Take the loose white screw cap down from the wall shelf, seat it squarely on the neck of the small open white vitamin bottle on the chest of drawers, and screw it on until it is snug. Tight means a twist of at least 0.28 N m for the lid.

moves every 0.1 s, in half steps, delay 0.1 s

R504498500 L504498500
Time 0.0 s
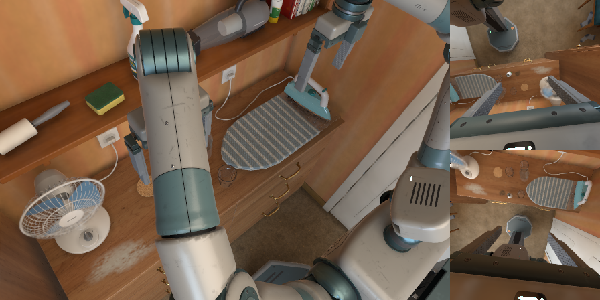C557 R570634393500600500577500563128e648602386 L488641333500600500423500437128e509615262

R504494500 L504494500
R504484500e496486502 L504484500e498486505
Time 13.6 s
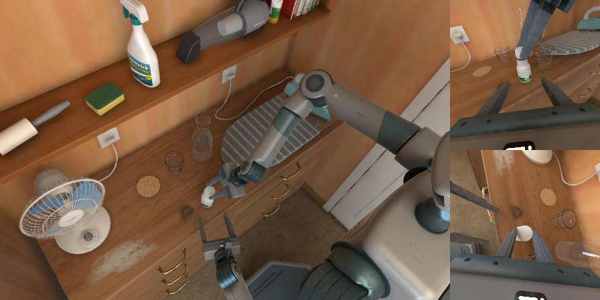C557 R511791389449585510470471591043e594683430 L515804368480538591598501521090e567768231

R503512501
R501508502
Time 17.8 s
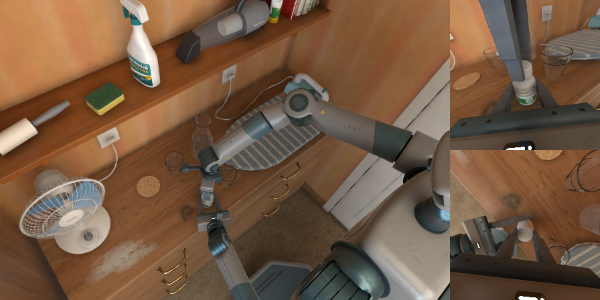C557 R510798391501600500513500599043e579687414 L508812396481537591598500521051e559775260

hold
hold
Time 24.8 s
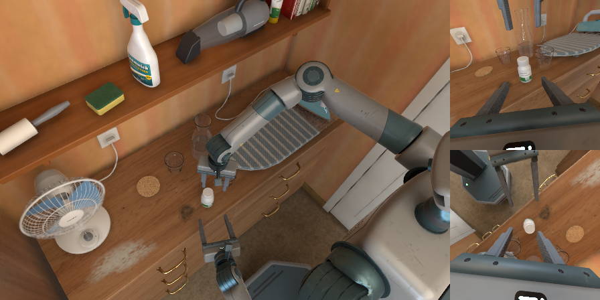C557 R515771385499600502401499515067e582664420 L515802365480537591598500521090e567767229

hold
hold
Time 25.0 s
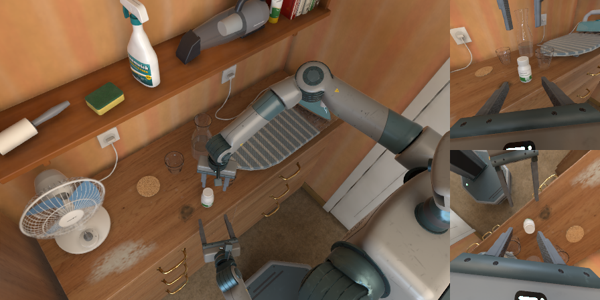C557 R515771385499600502401499515067e582664420 L515802365480537591598500521090e567767229

hold
hold
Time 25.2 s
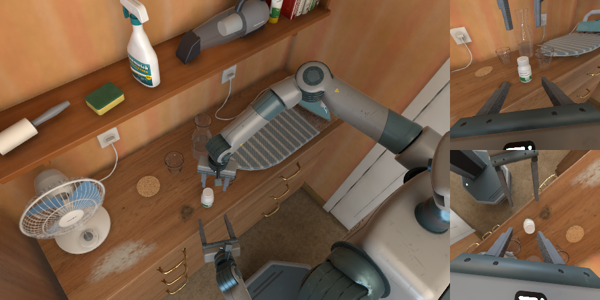C557 R515771385499600502401499515067e582664420 L515802365480537591598500521090e567767229

done
